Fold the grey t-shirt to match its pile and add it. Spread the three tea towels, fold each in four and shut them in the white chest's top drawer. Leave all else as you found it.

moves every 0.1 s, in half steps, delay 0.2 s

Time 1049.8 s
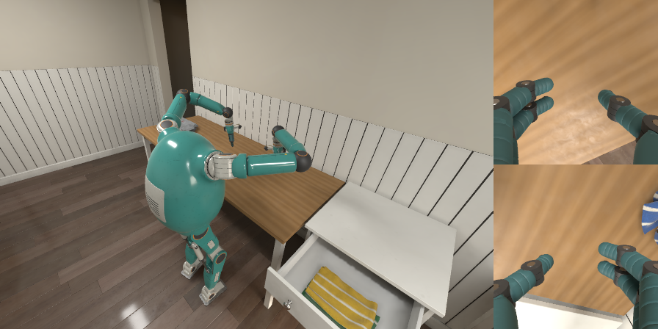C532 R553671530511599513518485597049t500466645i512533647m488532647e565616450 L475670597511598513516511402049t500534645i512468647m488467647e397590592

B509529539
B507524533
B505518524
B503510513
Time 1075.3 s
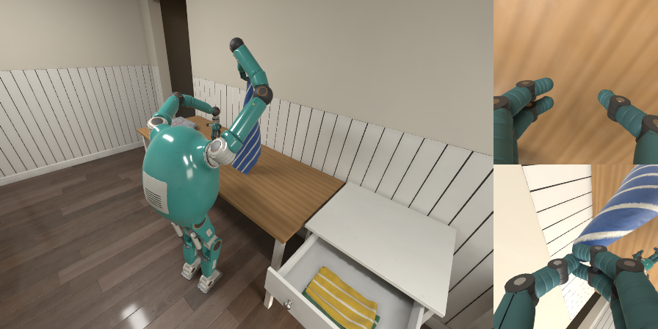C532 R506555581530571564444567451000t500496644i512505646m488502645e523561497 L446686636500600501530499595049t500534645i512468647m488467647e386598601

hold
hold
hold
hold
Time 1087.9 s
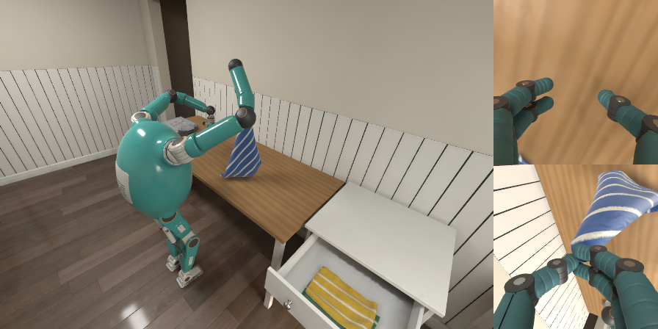C532 R504586553526585546426548453000t500495644i512505646m488503645e504579467 L436686640500600501548499588049t500534645i512468647m488467647e370598618

R527538473495500506500
R524538473495500506500
R524538473497498508500
R525538474497498508500
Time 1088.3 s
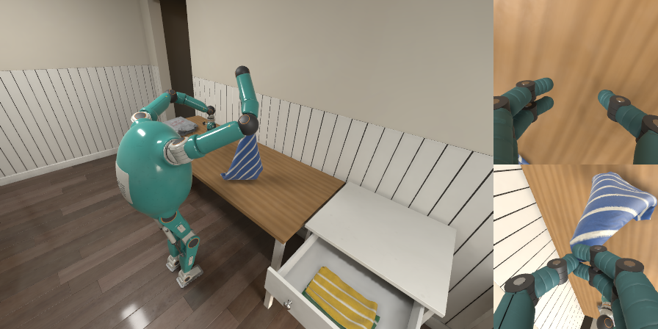C532 R511596546520588543423541451000t500495644i512505646m488503645e508585459 L436686640500600501548499588049t500534645i512468647m488467647e370598618

R525538474499498507500
R525538474499498507500
R527538473497500508500
R525538474497500508500
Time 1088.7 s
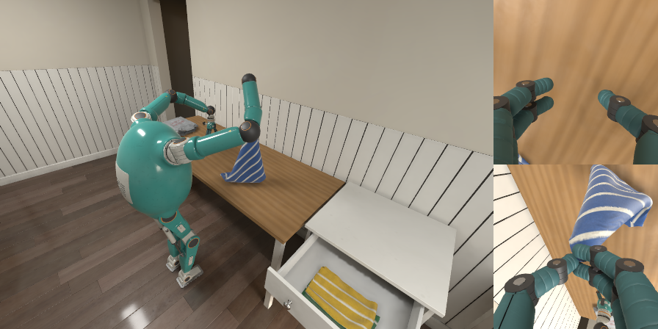C532 R516604541514590542422536449000t500495644i512505646m488503645e509590451 L436686640500600501548499588049t500534645i512468647m488467647e370598618

R525538474498498506500
R524538473498498506500
R525538471498498506500
R524538473498498506500e495508468
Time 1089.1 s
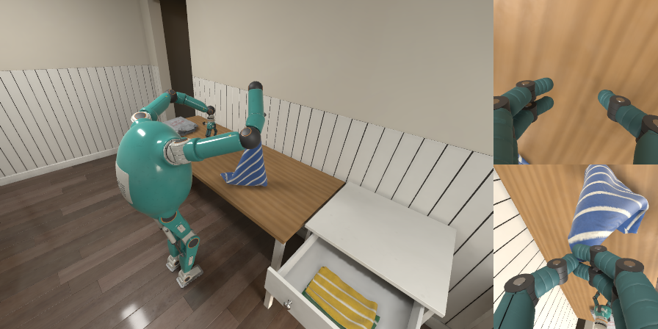C532 R522612535509591540420531448000t500495644i512505646m488503645e510595445 L436686640500600501548499588049t500534645i512468647m488467647e370598618

R525538474498500509500
R525538474498500509500
R525540474498498506500
R525538471498498506500
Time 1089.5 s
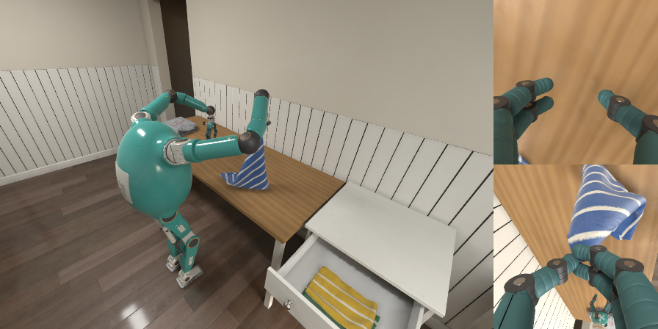C532 R527621529503592539419526447000t500495644i512505646m488503645e509597439 L436686640500600501548499588049t500534645i512468647m488467647e370598618

R524538473498498506500
R521534476498498506500
R519530479498500506500
R515522484499500504500
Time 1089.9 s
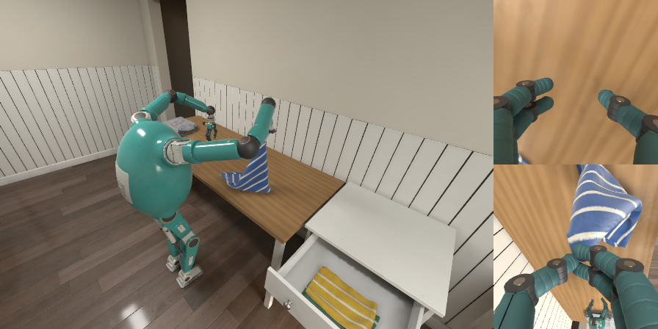C532 R532629523498593538419521445000t500495644i512505646m488503645e508600434 L436686640500600501548499588049t500534645i512468647m488467647e370598618

R511518489
hold
R501504498
R500500500
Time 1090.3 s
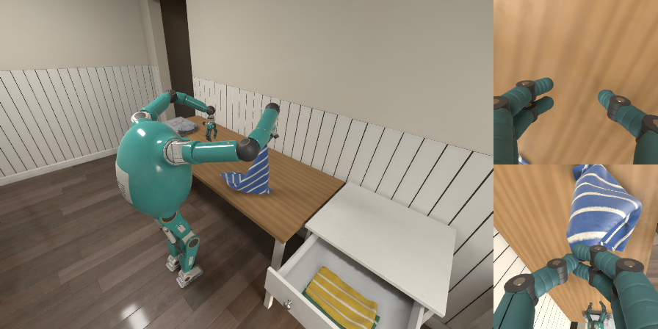C532 R535633521497593538419519445000t500495644i512505646m488503645e508601433 L436686640500600501548499588049t500534645i512468647m488467647e370598618

hold
hold
hold
R498498499
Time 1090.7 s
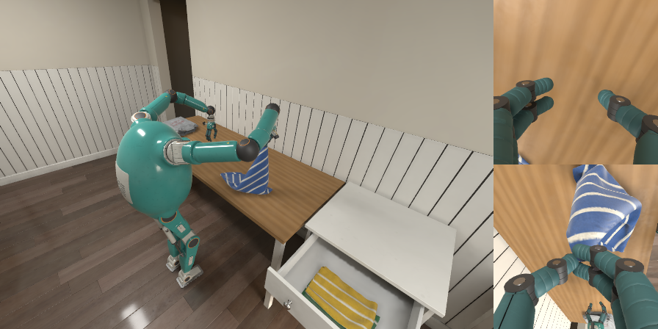C532 R535633521497593538419519445000t500495644i512505646m488503645e508601433 L436686640500600501548499588049t500534645i512468647m488467647e370598618

R498494499
hold
hold
R500500500499500502500
hold
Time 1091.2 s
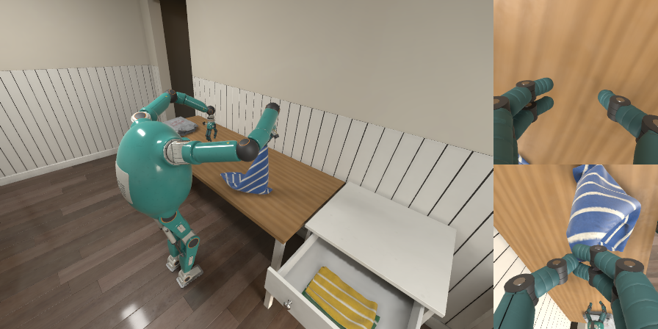C532 R534632521497593538419519445000t500495644i512505646m488503645e508600432 L436686640500600501548499588049t500534645i512468647m488467647e370598618

hold
E499502
E491517
E476546
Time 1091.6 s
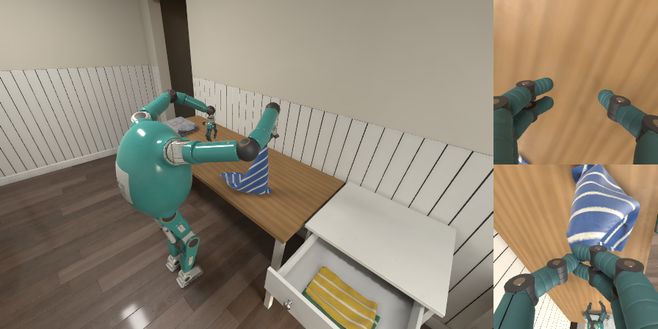C532 R534632521496593537418518445000t500495644i512505646m488503645e508601433 L436686640500600501548499588049t500534645i512468647m488467647e370598618

E460578
E448601
E446604
E455587
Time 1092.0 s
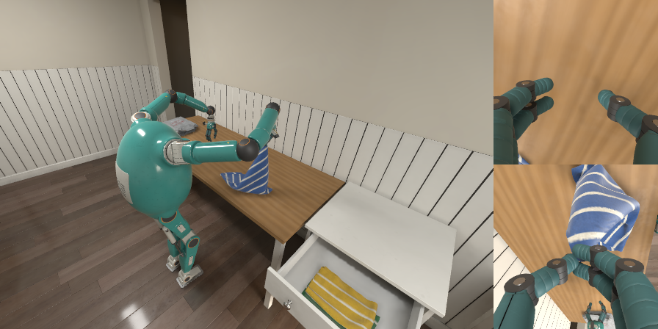C532 R534632521496593537418518445000t500495644i512505646m488503645e508601433 L436686640500600501548499588049t500534645i512468647m488467647e370598618

E472554
hold
hold
hold
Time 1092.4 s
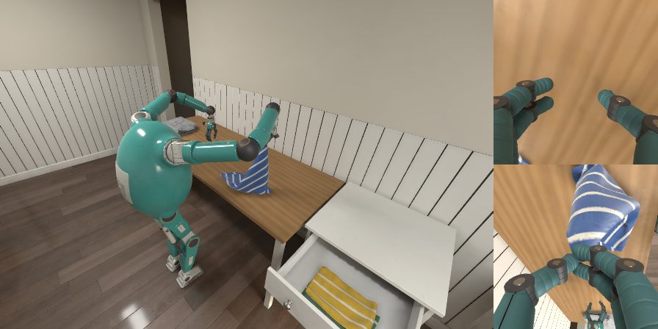C532 R534632521496593537418519445000t500495644i512505646m488503645e508601433 L436686640500600501548499588049t500534645i512468647m488467647e370598618

hold
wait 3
R497500501 B500499500
R497500503 B500498500
R496500505 B500497500
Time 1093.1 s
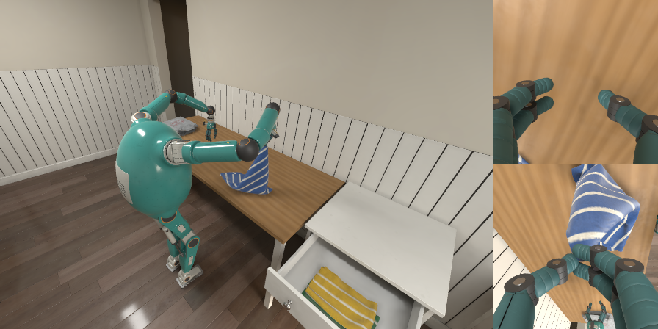C532 R534632521496593537418518445000t500495644i512505646m488503645e508601433 L436686640500600501548499588049t500534645i512468647m488467647e370598618

R493500506 B500495500
R491500507 B500494500
R491500507 B500493500
R489500511 B500492500
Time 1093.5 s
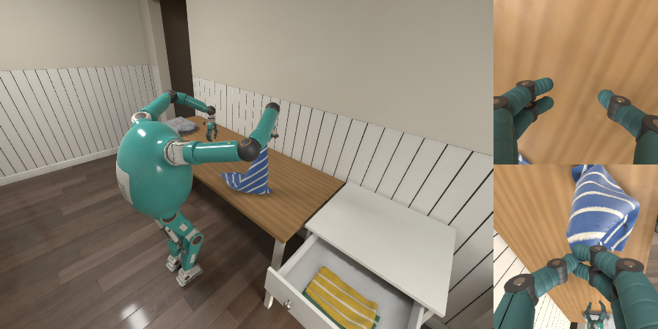C532 R534632521496593537418518445000t500495644i512505646m488503645e509601432 L437686639500600501548499588049t500534645i512468647m488467647e371598617

R489500513 B500491500
R486500514 B500490500
R485500516 B500489500
R483500517 B500488500
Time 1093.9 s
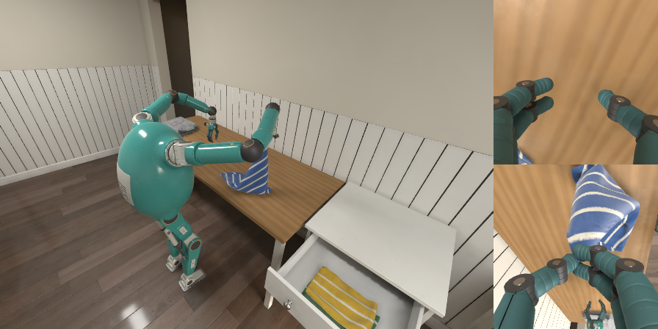C532 R534632521496593537418518445000t500495644i512505646m488503645e513601431 L440686636500600501548499588049t500534645i512468647m488467647e374598614

R483500517 B500487500
R483500517 B501486500
R479500520 B501486500
R479500522 B500485500
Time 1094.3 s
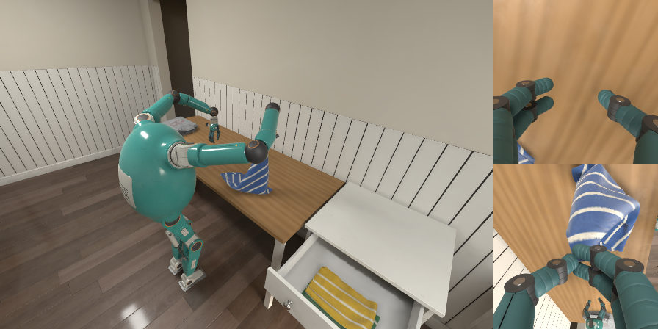C532 R534632520496593537418519445000t500495644i512505646m488503645e516601430 L444686633500600501548499588049t500534645i512468647m488467647e377598611

R479500522e502494511 B500484500
R477500521 B500484500
R477500521 B500484500
R476500523 B500484500
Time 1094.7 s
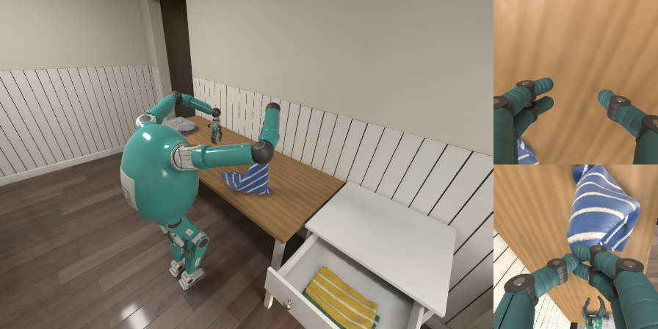C532 R535632521496593537418519445000t500495644i512505646m488503645e522600428 L449686628500600501548499588049t500534645i512468647m488467647e382598607

R475498525 B500483500
R476500523 B500483500
R476500523 B500483500
R478500524 B500483500
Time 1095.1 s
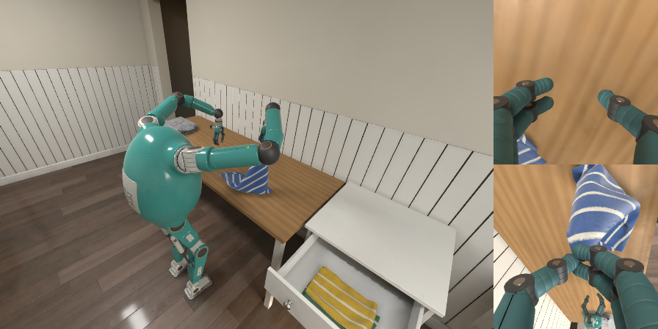C532 R534632521496593537418518445000t500495644i512505646m488503645e530600427 L454686623500600501548499588049t500534645i512468647m488467647e389598601

R476500523 B500483500
R476500523 B500484500
R477500521 B500484500
R479500522 B500484500
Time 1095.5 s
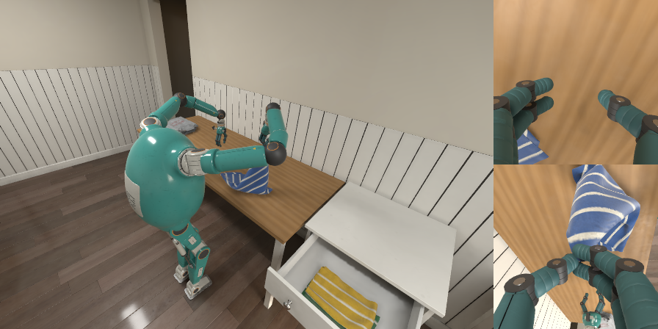C532 R535632520496593537418518445000t500495644i512505646m488503645e535600427 L459686618500600501548499588049t500534645i512468647m488467647e393598597

R479500520 B501485500
R482500519 B501486500
R481500521e500494517 B500486500
R480500518e499492515 B500487500
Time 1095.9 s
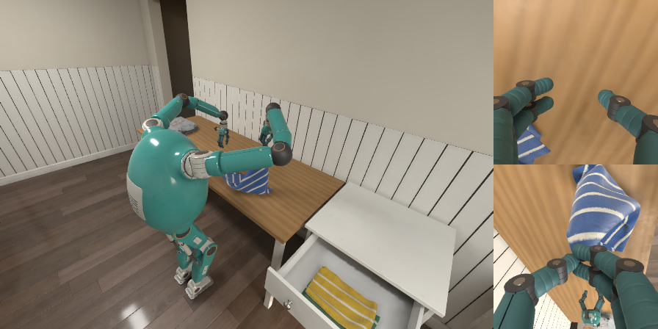C532 R535632520496593537418518445000t500495644i512505646m488503645e540600427 L464686614500600501548499588049t500534645i512468647m488467647e398598592

R482498514 B500488500
R483500515 B500489500
R487502517 B500490500
R488500515 B500491500
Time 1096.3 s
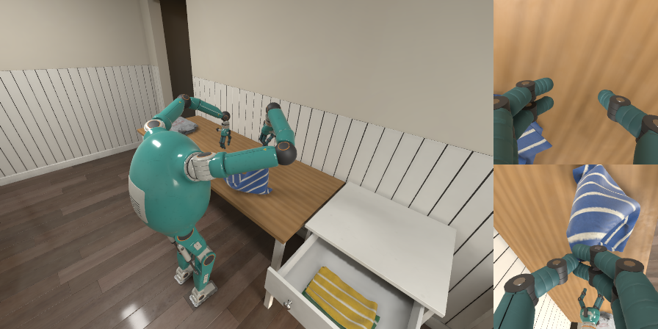C532 R535632520496593537418518445000t500495644i512505646m488503645e544599427 L468686610500600501548499588049t500534645i512468647m488467647e402598588

R487498512 B500492500
R488498508 B500493500
R491500507 B500494500
R493502506 B500495500
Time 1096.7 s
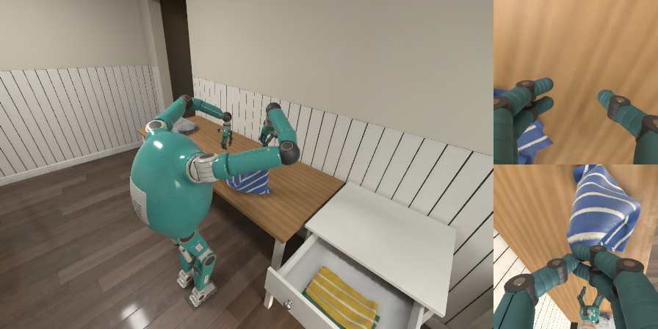C532 R535632520496593537418518445000t500495644i512505646m488503645e548599427 L471686607500600501548499588049t500534645i512468647m488467647e405598585

R496500505
B500498500
hold
hold
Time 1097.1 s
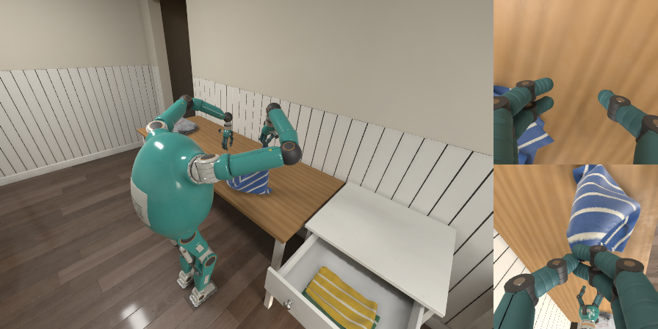C532 R535632520496593537418518445000t500495644i512505646m488503645e549599427 L472686606500600501548499588049t500534645i512468647m488467647e406598584

R500500500
hold
hold
hold
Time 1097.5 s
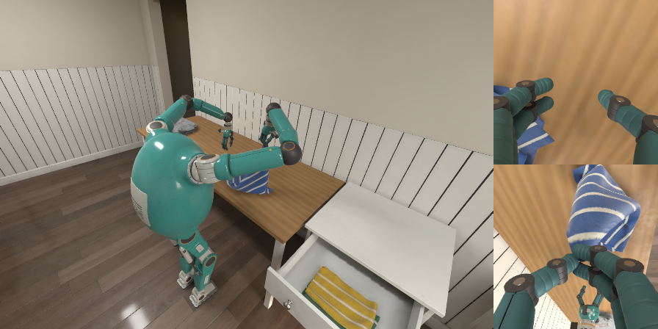C532 R535632520496593537418518445000t500495644i512505646m488503645e549599427 L472686606500600501548499588049t500534645i512468647m488467647e406598584

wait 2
L517500485500502500500t500499500m500501500
L534502468500506500500i500501500
L552508447500510500500t500496499i500504499m500503499
L566514435500514500500t500498500i500502500m500502500
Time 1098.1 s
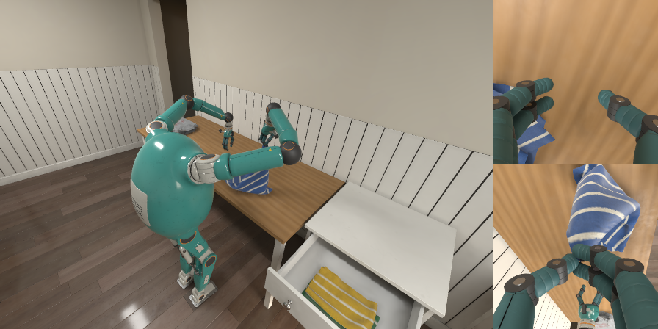C532 R535632520496593537418518445000t500495644i512505646m488503645e549599427 L476686603500600501550499587048t500533645i512468647m488468647e409598583

L570520430500514500500t500496499i500503499m500503499
L567524431500514500500t500499500i500501500m500502500
L566526433500514500500t500497500i500503500m500502500
L566530435500512500500t500500501i500501501
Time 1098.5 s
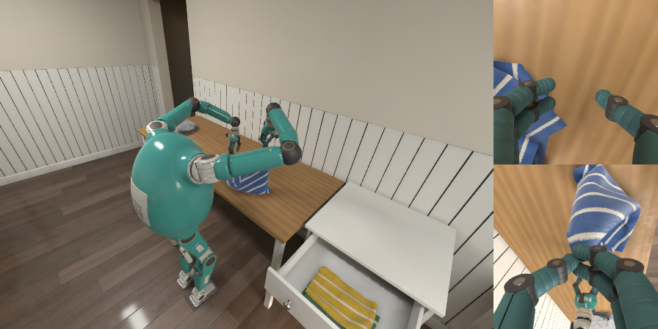C532 R535632520496593537418518445000t500495644i512505646m488503645e549599427 L490690588500600501559499581042t500530645i512471646m488471646e422601579

L562536434500510500500t500497500i500502500m500502500
L558540432500510500500t500501500i500501500m500499500
L554546431500510500500t500500501m500500501
L547550433498510499500t500501500
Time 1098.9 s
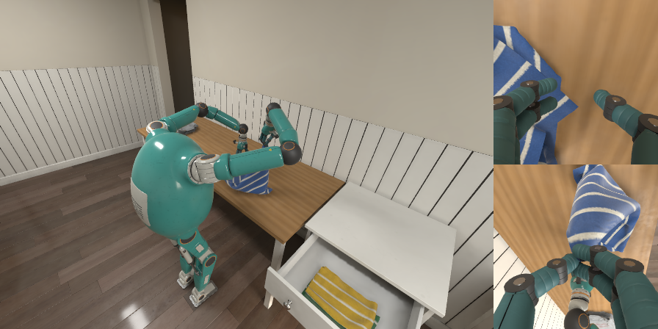C532 R535632520496593537418518445000t500495644i512505646m488503645e549599427 L503698574500600500565500576039t500528645i512472647m488472646e436608572

L535542449m500501500
L524528466501504498500
L510514485
hold
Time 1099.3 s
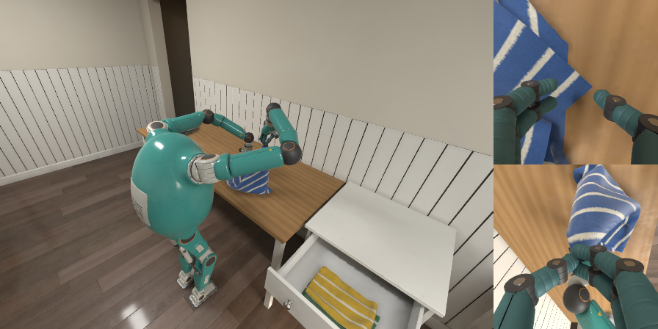C532 R535632520496593537418518445000t500495644i512505646m488503645e549599427 L512706562500600500569500572039t500529645i512473647m488472647e444615565

hold
L500500500
hold
L500498500
L500496500
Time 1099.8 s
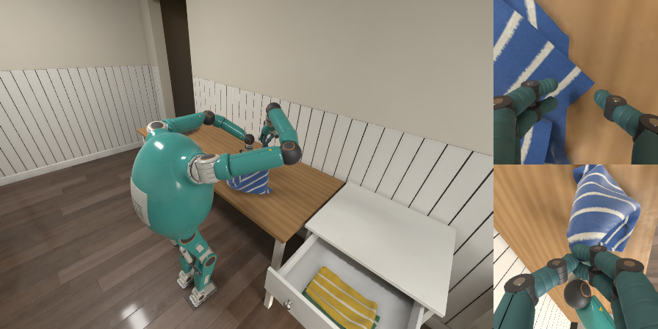C532 R535632520496593537418518445000t500495644i512505646m488503645e549599427 L512707562500600500569500572039t500529645i512473647m488473646e445615564

Le504492495
hold
hold
hold
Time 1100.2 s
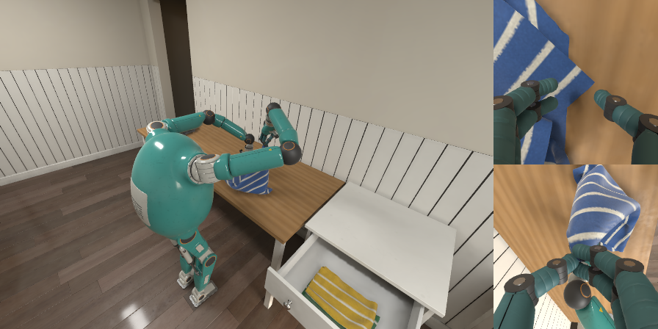C532 R535632520496593537418518445000t500495644i512505646m488503645e549599427 L512707562500600500570500572039t500529645i512473647m488473646e445614564

hold
hold
L500504500
L499510497499500502500
L497518497497500503500
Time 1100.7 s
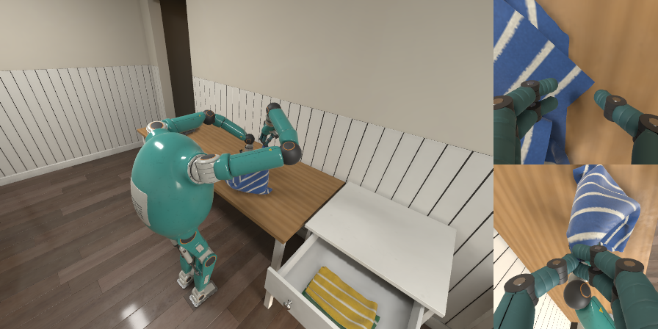C532 R535632520496593537418518445000t500495644i512505646m488503645e549599427 L512707562500600500569500572039t500529645i512473647m488473646e445614564

L499522497
L499524497497502501500
L499524497
L498524499499500504500
